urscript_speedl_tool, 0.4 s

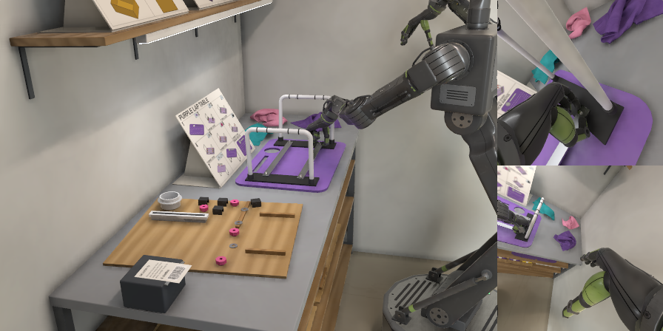R 668 332 2127, 1 100 -1, -77 1 64, 96, tips 15 -12 123, 21 106 124, 4 106 125, -13 107 122, -28 104 102. L 261 725 2046, 0 100 0, 67 0 -74, 11, tips 18 -28 107, 18 -63 108, 6 -45 65, -10 -42 57, -22 -41 52. Base. Camera 742, -2 36 93, 100 5 0

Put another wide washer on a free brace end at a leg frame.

speedl(in_tool([0.000, 0.000, 0.000, 0.00, 0.00, 0.00]), a=5) # right
rq_move(0) # right
set_thumb([0.000, 0.000, 0.000]) # right
set_index([0.000, 0.000, 0.000]) # right
set_middle([0.000, 0.000, 0.000]) # right
set_ring([0.000, 0.000, 0.000]) # right
set_little([0.000, 0.000, 0.000]) # right
speedl(in_tool([0.000, 0.000, 0.000, 0.00, 0.00, 0.00]), a=5) # left
rq_move(205) # left
set_thumb([-0.003, 0.007, -0.001]) # left
set_index([-0.002, -0.011, 0.000]) # left
set_middle([0.000, 0.002, 0.018]) # left
set_ring([0.001, 0.001, 0.015]) # left
set_little([0.000, 0.003, 0.011]) # left
set_base([0.000, 0.000, 0.000])
